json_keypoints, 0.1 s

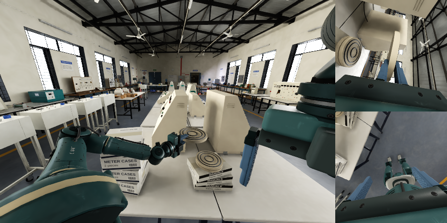R 287 28 543, 0 0 -100, 0 -100 0, 110. L 539 404 381, 100 4 -1, 1 0 100, 17. Camera 93 69 699, 65 70 -29, 73 -68 0
{"right": {"points": [287.2, 28.0, 663.1, 287.2, 93.0, 543.1, 287.3, -37.0, 543.1]}, "left": {"points": [418.6, 399.8, 381.5, 538.7, 404.3, 399.2, 538.4, 404.4, 362.4]}}

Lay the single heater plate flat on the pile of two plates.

{"right": {"points": [286.9, 27.5, 663.2, 286.8, 92.6, 543.3, 286.9, -37.4, 543.1]}, "left": {"points": [445.8, 360.3, 350.9, 565.2, 372.1, 361.6, 565.3, 372.1, 341.6]}}
